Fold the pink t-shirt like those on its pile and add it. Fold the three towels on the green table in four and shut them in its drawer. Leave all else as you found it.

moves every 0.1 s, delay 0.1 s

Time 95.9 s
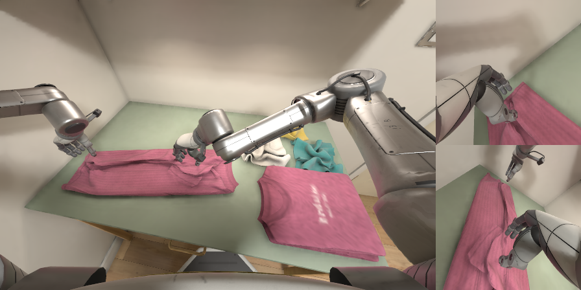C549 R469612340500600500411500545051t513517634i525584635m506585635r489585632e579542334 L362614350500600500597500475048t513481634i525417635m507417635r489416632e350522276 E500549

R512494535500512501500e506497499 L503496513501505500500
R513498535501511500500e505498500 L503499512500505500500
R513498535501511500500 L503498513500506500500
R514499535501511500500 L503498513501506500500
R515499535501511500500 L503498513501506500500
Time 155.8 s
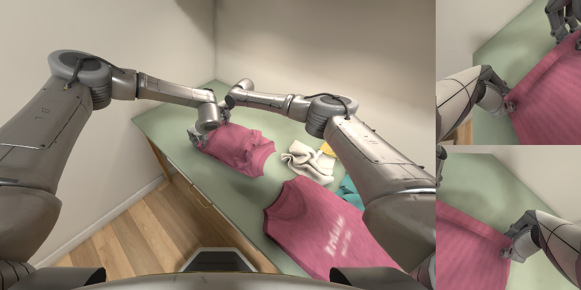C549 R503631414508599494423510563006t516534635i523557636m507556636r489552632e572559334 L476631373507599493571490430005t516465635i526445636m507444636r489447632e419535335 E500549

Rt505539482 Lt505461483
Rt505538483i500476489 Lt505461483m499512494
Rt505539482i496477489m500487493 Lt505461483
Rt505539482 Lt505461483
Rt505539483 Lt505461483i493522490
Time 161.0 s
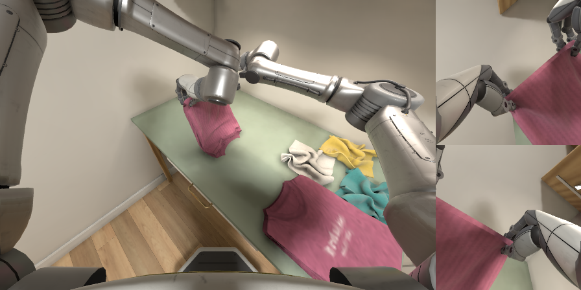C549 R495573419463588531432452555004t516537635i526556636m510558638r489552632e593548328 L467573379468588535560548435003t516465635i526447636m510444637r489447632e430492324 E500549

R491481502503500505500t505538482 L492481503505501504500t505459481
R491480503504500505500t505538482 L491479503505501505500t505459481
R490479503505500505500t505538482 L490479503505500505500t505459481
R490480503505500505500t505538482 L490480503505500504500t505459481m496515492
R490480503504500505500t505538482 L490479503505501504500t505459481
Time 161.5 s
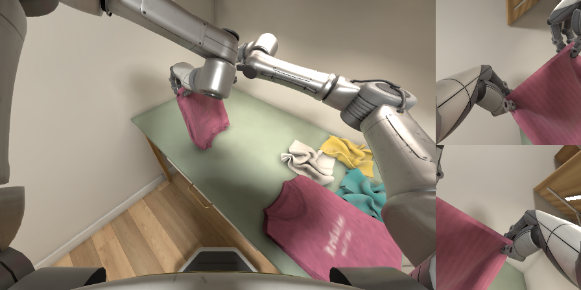C549 R490564422457583536436444552004t516537635i526556636m510558638r489552632e591549329 L463564381462583542555556439003t516464635i526446636m509444637r489447632e430488322 E500549

R489479503504500505500t505538482 L489479503505501504500t505459481
R488479503504500504500t505538482 L489479503504500504500t505459481
R489480503503500504500t505538482 L488480504504500503500t505459481
R488480503503500504500t505538482 L488480504504500503500t505459481r500499500
R488480503504500503500t505538482 L488481503504500503500t505459481
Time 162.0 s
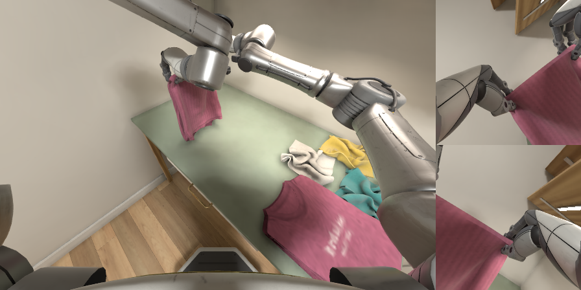C549 R484553425450576541441435549003t516537635i526556636m510558638r489552632e586549331 L457552384457576548551565443002t516464635i527446636m502446636r489450631e426481317 E500549

R489482503504500503500t505538482 L489482503503500503500t505459481
R490484503503500503500t505538482 L490484503503500503500t505459481
R492488502502500503500t505538482 L492487502503500502500t505459481
R494490501t505538482 L494491501t505459481
R497494499501500501500t505538482 L497494500501500501500t505459481
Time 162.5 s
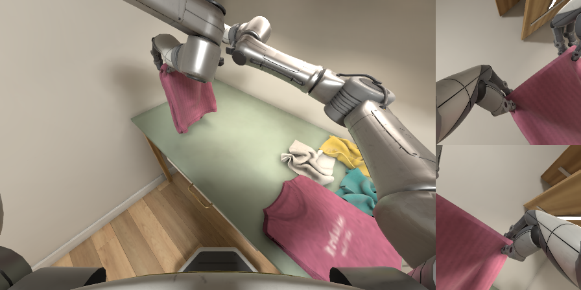C549 R479545427447572544444431546003t516537634i526556636m510558638r489552632e581548333 L452545386454572552548569446002t516464635i527446636m502446636r489450631e423478314 E500549

Rt505538482 Lt505459481
R500499498t505538482 Lt505459481
Rt505538482 Lt505459481
Rt505538482 Lt505459481
Rt505538482 Lt505459481
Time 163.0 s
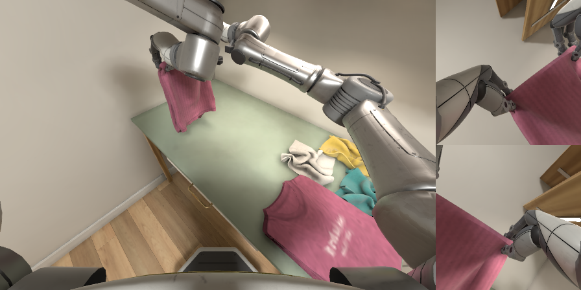C549 R479545427446572544444430545003t516537634i526556636m510558638r489552632e581548333 L452545386454572552548570446002t516464635i527446636m502446636r489450631e423478313 E500549

Rt505538482 Lt505459481
Rt505538482 Lt505459481
Rt505538482 Lt505459481
Rt505538482 Lt505459481
Rt505538482 Lt505459481
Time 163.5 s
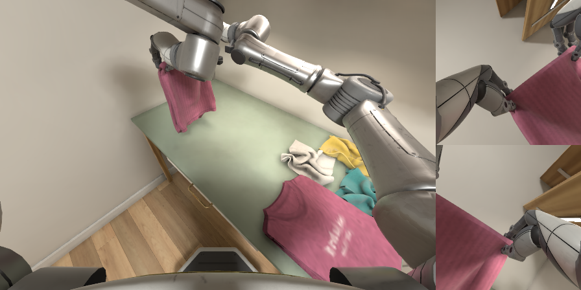C549 R479545427446572544444430545003t516537634i526556636m510558638r489552632e581548333 L452545386454572552548570446002t516464635i527446636m502446636r489450631e423478313 E500549

Rt505538482 Lt505459481
Rt505538482 Lt505459481
Rt505538482 Lt505459481
Rt505538482 Lt505459481
Rt505538482 Lt505459481
Rt505538482 Lt505459481
Rt505538482 Lt505459481 B499500500
Rt505538482 Lt505459481 B491500498
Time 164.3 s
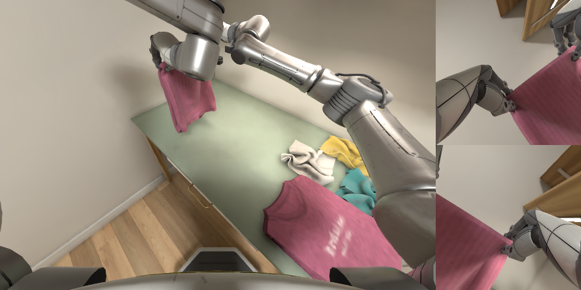C549 R479545427446572544444430545003t516537634i526556636m510558638r489552632e581548333 L452545386454572552548570446002t516464635i527446636m502446636r489450631e423478313 E500549

Rt505538482 Lt505459481 B477500495
Rt505538482 Lt505459481 B461500491
Rt505538482 Lt505459481 B449501489
Rt505538482 Lt505459481i492522489 B442501487
Rt505538482 Lt505459481 B441501487
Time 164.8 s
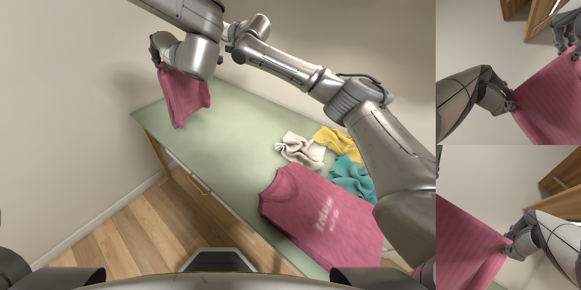C549 R479544426446572545444430545003t516538634i526556636m510558638r489552632e581548333 L452544385454572552548570446002t516464635i527446636m502446636r489450631e423477313 E500549

Rt505538482 Lt505459481 B443500487
Rt505538482 Lt505459481 B451500489
Rt505538482 Lt505459481 B462500492
Rt505538482 Lt505460481 B477501495
Rt505538482 Lt505460482 B490499497
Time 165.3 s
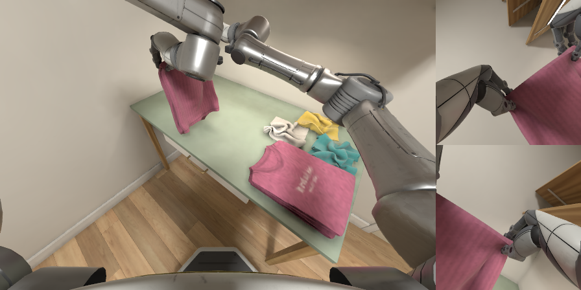C548 R479544427446572544444430545003t516538634i526556636m510558638r489552632e580548336 L452544387454572552548570446002t516464635i527445636m502446636r489450631e423478316 E500549

Rt505538482 Lt505460482 B494493498
Rt505538482 Lt505460482 B488483498
Rt505538482 Lt505460481 B480473496
Rt505538482 Lt505460481 B473463494
Rt505538482 Lt505460482 B467456493
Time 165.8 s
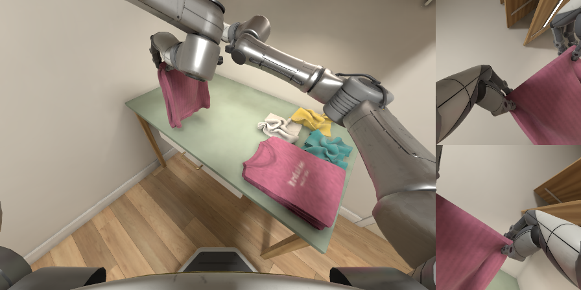C549 R480545426447572544444431546003t516538634i526556636m510558638r489552632e580548333 L452545386454572552548569446002t516464635i527445636m502446636r489450631e422477313 E500549

Rt505538482 Lt505460482 B463451493
Rt505538482 Lt505460482 B461449492
Rt505538482 Lt505460482 B460447492
Rt505538482 Lt505460482 B461448492
Rt505538482 Lt505460482 B463451492
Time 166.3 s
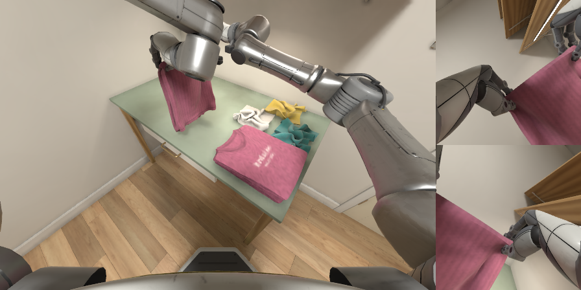C549 R479545427446572544444430545003t516538634i526556636m510558638r489552632e581548333 L452545386454572552548570446002t516464635i527445636m502446637r489450631e423478313 E500549

Rt505538482 Lt505460482 B467457492
Rt505538482 Lt505460482 B472464494
Rt505538482 Lt505460482 B479472496
Rt505538482 Lt505460482 B487482497
Rt505538482 Lt505460482 B495492499
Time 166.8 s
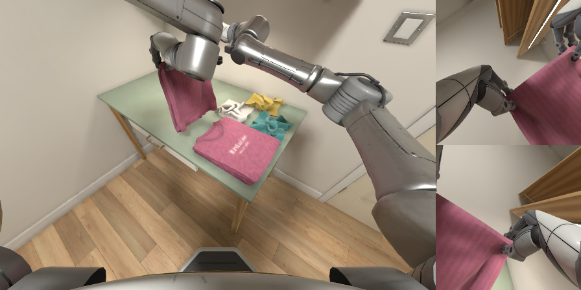C548 R478545427446572544445430545003t516538634i526556636m510558638r489552632e579548334 L451545387453572552547570446002t516464635i527445636m502446637r489450631e422478315 E500549

Rt505538482 Lt505460482
Rt505538482 Lt505460482
Rt505538482 Lt505460482
Rt505538482 Lt505460482
Rt505538482 Lt505460482
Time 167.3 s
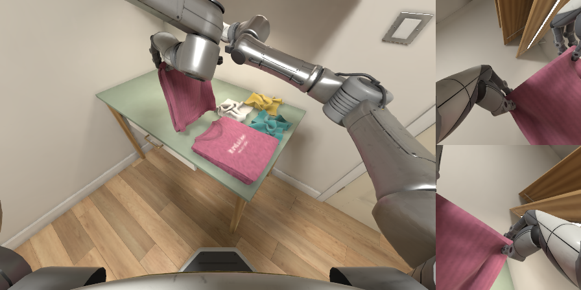C549 R479545427446572544444430545003t516538634i526556636m510558638r489552632e581548333 L452545386454572552548570446002t516464635i527445636m502446637r489450631e423478313 E500549

Rt505538482 Lt505460482
Rt505538482 Lt505460482
Rt505538482 Lt505460482
Rt505538482 Lt505460482
Rt505538482 Lt505460482
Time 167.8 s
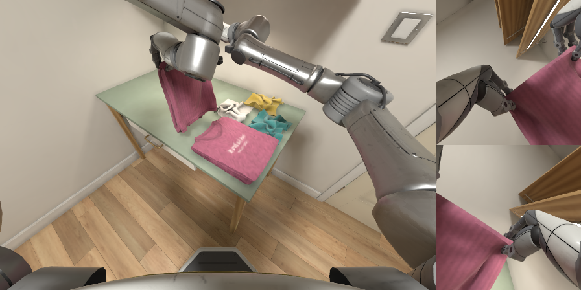C549 R479545427446572544444430545003t516538634i526556636m510558638r489552632e581548333 L452545386454572552548570446002t516464635i527445636m502446637r489450631e423478313 E500549

Rt505538482 Lt505460482
Rt505538482 Lt505460482
Rt505538482 Lt505460482
Rt505538482 Lt505460482
Rt505538482 Lt505460482
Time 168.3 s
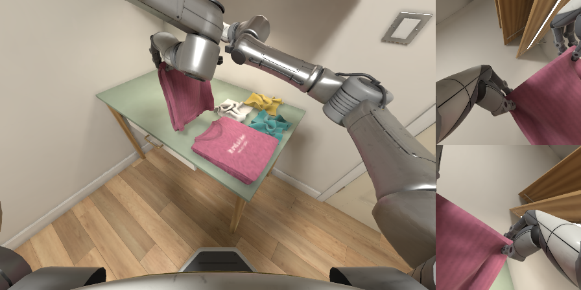C549 R479545427446572544444430545003t516538634i526556636m510558638r489552632e581548333 L452545386454572552548570446002t516464635i527445636m502446637r489450631e423478313 E500549

Rt505538482 Lt505460482
Rt505538482 Lt505460482
Rt505538482 Lt505460482
Rt505538482 Lt505460482
Rt505538482 Lt505460482
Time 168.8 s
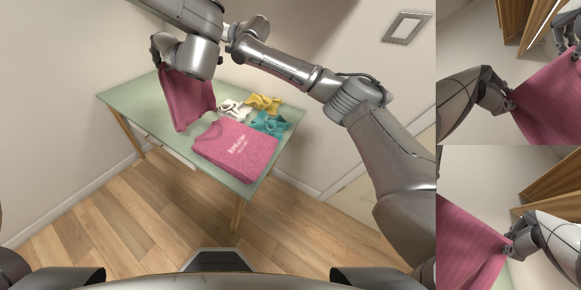C549 R479545427446572544444430545003t516538634i526556636m510558638r489552632e581548333 L452545386454572552548570446002t516464635i527445636m502446637r489450631e423478314 E500549

Rt505538482 Lt505460482
Rt505538482 Lt505460482
Rt505538482 Lt505460482
Rt505538482 Lt505460482
Rt505538482 Lt505460482
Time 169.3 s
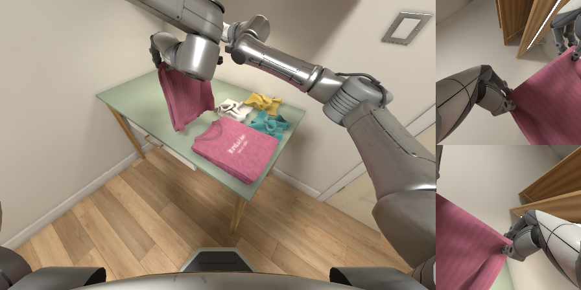C549 R479545427446572544444430545003t516538634i526556636m510558638r489552632e581548333 L452545386454572552548570446002t516464635i527445636m502446637r489450631e423478314 E500549

R499499499t505538482 L499499499t505460482
R498499499t505538482 L498499500t505460482 B499498500
R496499500t505538482 L496499501t505460482 B498497500
R496499501t505538482 L496499501t505460482 B497495500
R494498502t505538482 L494498502t505460481 B496494500
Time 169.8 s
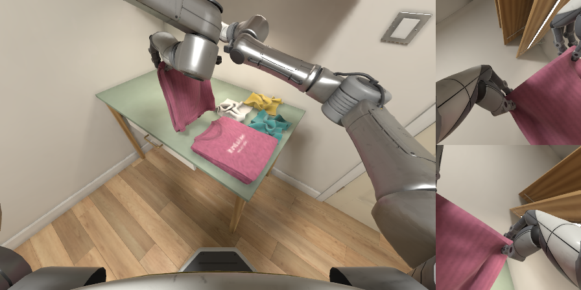C549 R478545428446572544444430545003t516538634i526556636m510558638r489552632e579547333 L450545387454572552548569446002t516464635i527445636m502446637r489450631e422478313 E500549

R493499503t505538482 L493499504t505460482 B494493500
R491499504t505538482 L491499505t505460482 B494491500
R489499505t505538482 L489499505t505460482 B493490500
R489498506t505538482 L489498506t505460482 B492489500
R488499506t505538482 L488499506t505460482 B492488499
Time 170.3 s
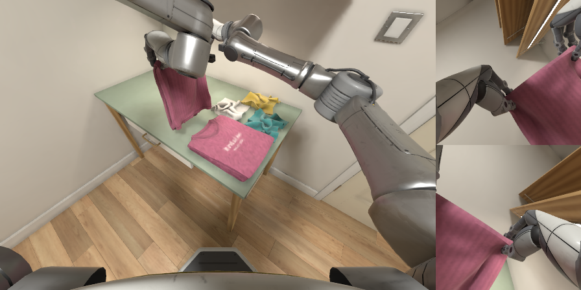C549 R473545431446572544444430545003t516538634i526556636m510558638r489552632e574546335 L446545390454572552548569446002t516464635i527445636m502446637r489450631e419478313 E500549

R487498506t505538482 L487498506t505460482 B492487499
R487499507t505538482 L487499508t505460482 B491487500
R487499507t505538482 L487499508t505460482 B490487500
R486498506t505538482 L486499507t505460482 B490486500
R486498507t505538482 L486498507t505460482 B490486500
